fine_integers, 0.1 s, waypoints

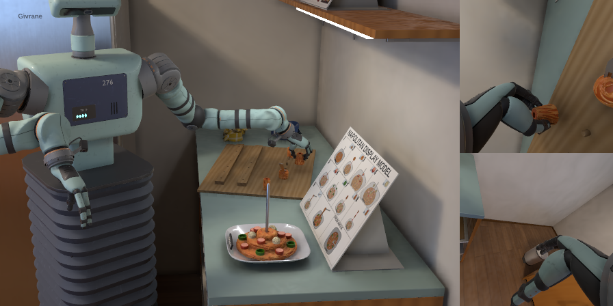R 419 -203 216, 0 0 -100, 100 0 0, 81, tips 13 -10 103, 18 89 104, 3 90 105. L 93 781 66, -33 34 -88, -73 -69 0, 23, tips 13 -20 105, 17 -56 106, 3 -54 105. Base. Camera 1555 -618 752, -76 56 -32, 59 81 0
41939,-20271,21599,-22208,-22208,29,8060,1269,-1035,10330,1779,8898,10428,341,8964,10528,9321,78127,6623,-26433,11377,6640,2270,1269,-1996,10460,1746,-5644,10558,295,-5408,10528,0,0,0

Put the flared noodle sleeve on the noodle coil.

41925,-20329,21626,-22206,-22207,6,8060,1258,-1031,10331,1785,8896,10429,337,8960,10529,11956,74956,10623,-25638,12644,6441,793,1357,-2798,10229,1797,-5158,10403,313,-5152,10446,20,-16,-5
